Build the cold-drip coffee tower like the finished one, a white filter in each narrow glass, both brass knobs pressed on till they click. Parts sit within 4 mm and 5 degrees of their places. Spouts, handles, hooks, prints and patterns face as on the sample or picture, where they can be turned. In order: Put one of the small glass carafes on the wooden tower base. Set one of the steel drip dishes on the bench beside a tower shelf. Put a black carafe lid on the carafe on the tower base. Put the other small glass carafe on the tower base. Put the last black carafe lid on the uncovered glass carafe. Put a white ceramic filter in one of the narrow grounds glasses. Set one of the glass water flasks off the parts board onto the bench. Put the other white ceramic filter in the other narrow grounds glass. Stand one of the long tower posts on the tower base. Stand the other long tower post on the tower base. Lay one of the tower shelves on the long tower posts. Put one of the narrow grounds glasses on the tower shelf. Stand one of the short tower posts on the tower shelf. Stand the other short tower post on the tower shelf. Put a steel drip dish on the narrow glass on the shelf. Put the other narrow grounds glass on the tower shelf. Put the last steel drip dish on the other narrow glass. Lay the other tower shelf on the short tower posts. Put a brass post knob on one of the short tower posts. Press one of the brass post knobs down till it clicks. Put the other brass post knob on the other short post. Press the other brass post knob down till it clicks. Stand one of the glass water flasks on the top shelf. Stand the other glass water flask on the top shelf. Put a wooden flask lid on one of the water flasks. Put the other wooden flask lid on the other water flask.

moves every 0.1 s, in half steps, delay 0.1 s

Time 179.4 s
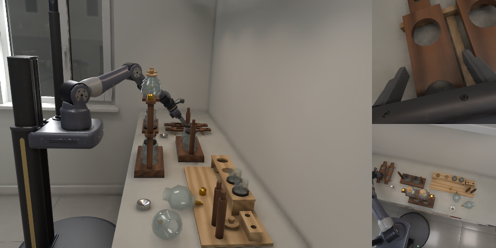C516 R505634722564577509514500401087e423545660

R504506499
hold
hold
hold
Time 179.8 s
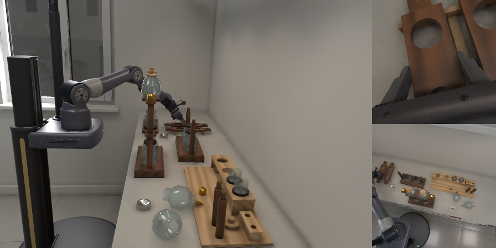C516 R506636722563577509515499401071e424548661

hold
R499498497500500500490
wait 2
R499482497
R499464496500502500500
R501440485502508501500
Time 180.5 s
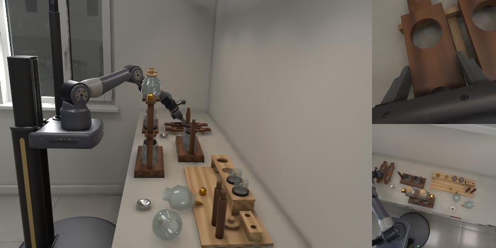C516 R506636722563577509515499401071e424547660

R501426466500514500500
R503420442501524498500
R503426423500532500500
R504430415500536500500
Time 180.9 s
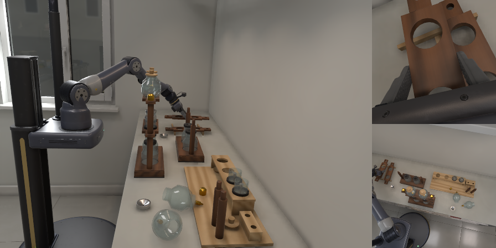C516 R507619713564576501501500400071e422535657

R503432412500538500500
R502434414498538499500
R504432415498538499500
R502432414498538499500
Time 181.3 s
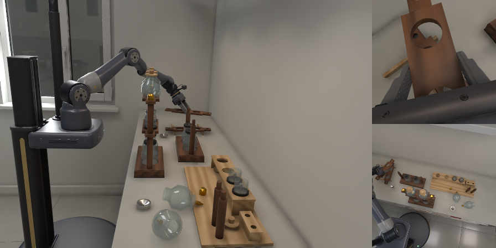C516 R508605695562577483473500404071e421522650

R503432412498538499500
R503432412501538498500
R502434414501538498500
R500438413498538499500
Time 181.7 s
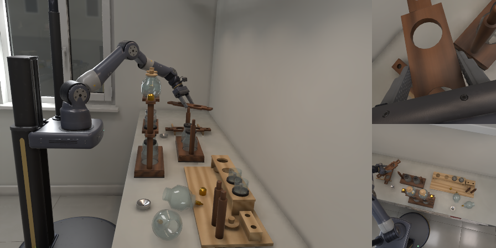C516 R509591676555576466447501415071e421514643

R497444416498538499500
R494456420500538500500
R494466420500538500500
R491476421500538500500
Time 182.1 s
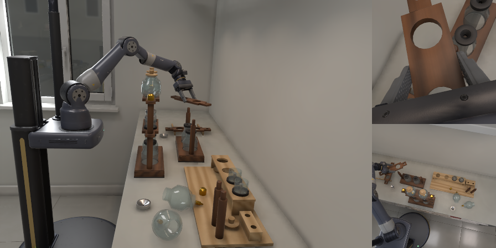C516 R509580659543576452425500433071e422508637

R490484425500536500500
R488490424500538500500
R486496425500538500500
R483504426500538500500
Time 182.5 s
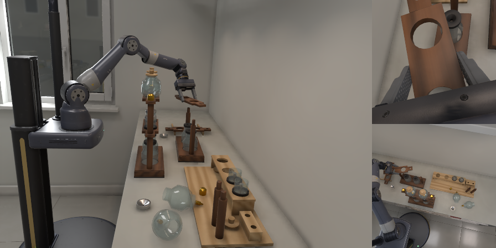C516 R507578642528576442410500457071e424507631

R482510430500536500500
R484514437500534500500
R485514444500530500500
R488512456500522500500
